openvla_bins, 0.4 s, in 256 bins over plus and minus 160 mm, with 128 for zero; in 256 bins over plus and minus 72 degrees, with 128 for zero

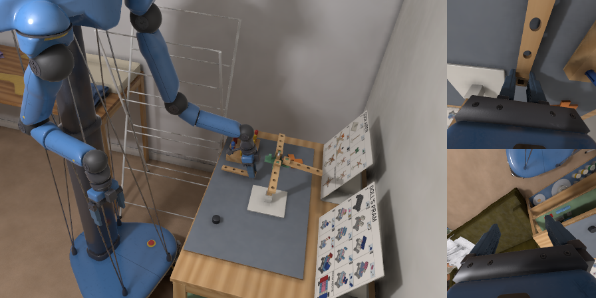R -397 223 1326, 4 83 56, 58 -48 66, 94. L 135 110 1755, 18 81 56, 29 -59 76, 25. Base. Camera 2004, 7 -78 -63

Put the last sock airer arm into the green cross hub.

128 128 128 128 128 128 255 139 84 69 128 126 129 1 128 128 128
